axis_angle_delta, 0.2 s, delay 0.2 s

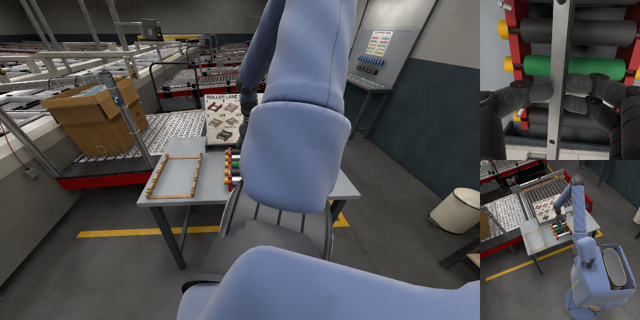R 230 -841 132, -8 -3 -100, 95 29 -8, 12, tips 0 -19 158, 15 15 159, -15 15 160. Base. Head -74 37. Camera 76 -93 654, 22 -77 -60, -96 -28 0

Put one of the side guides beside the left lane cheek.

position: 8.9 3.4 -0.6; rotation: -0.23 0.85 0.48 3.6; gripper: 0.0; thumb: 0.0 1.6 -1.1; index: 0.0 -1.1 -0.6; middle: 0.0 -1.3 -0.7
base: 0.0 0.0 0.0
head: 0.1 0.0
